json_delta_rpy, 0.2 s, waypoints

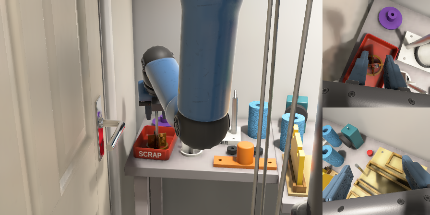R 581 -234 196, 60 49 -63, 63 -78 -1, 94. L 537 377 99, 55 11 -83, 21 -98 1, 32. Base. Camera -775 181 666, 91 13 -38, 13 -99 -1

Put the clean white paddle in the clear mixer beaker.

{"right": {"position": {"x": -0.2, "y": 0.3, "z": -0.2}}, "left": {"position": {"x": 2.6, "y": -19.8, "z": 50.0}, "rotation": {"roll": 0.0, "pitch": 0.7, "yaw": -6.4}}, "base": {"forward": 0.7, "left": 0.0, "turn_left": 0.0}}
